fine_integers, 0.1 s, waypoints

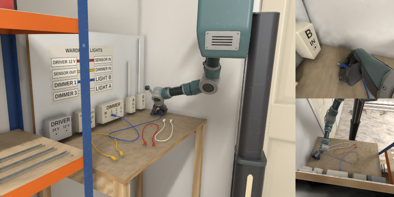R 425 -579 -3, 43 -19 -88, -40 -92 0, 11, tips 17 28 106, 18 65 108, 6 43 74, -10 40 66, -21 39 59. Base. Camera 19 924 442, 28 -94 -21, -96 -29 2
42453,-57864,-342,28917,-5981,7239,1081,1743,2837,10617,1776,6520,10768,601,4316,7405,-979,4009,6583,-2140,3937,5935,0,0,0

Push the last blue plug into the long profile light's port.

42349,-57836,-718,28928,-5974,7203,1108,1679,2941,10685,1770,6530,10774,612,4326,7437,-985,4043,6563,-2080,3920,5857,58,-17,7
